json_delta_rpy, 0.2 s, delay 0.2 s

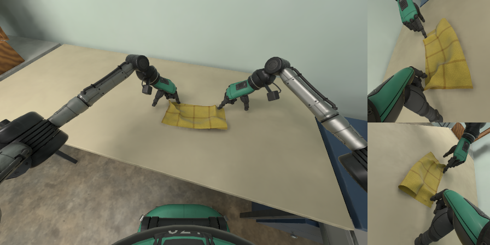R 551 -214 803, 5 -13 -99, 16 98 -12, 70, tips 15 -12 123, 15 103 125, 6 43 74, -10 40 66, -22 39 60. L 585 78 799, 3 15 -99, -26 96 14, 71, tips 15 12 123, 15 -105 124, 6 -44 74, -10 -41 65, -21 -40 59. Base. Head 0 45. Camera 148 0 1253, 58 0 -81, 0 -100 0

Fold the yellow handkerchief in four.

{"right": {"position": {"x": -0.1, "y": -2.9, "z": -0.3}}}
